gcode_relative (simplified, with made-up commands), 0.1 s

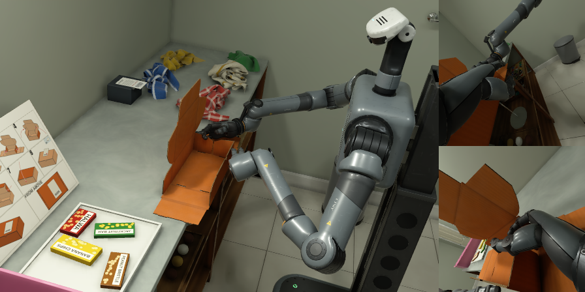R 558 -66 874, -4 100 -4, 99 3 -17, 67, tips 51 26 120, 25 68 123, 6 153 101, -22 144 97. L 414 34 815, 9 -32 -94, -22 92 -33, 56, tips 35 -77 99, 33 -143 97, 6 -155 99, -22 -145 96. Base. Camera 193 1368 1723, 20 -84 -51, -95 -29 11

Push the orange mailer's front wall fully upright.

T1 G91 G1 X0.0 Y0.0 Z0.0 A0.0 B0.0 C0.0 S76.1
T1 M100 (thumb) -8.0 0.6 1.5
T1 M100 (index) 0.0 1.9 -0.9
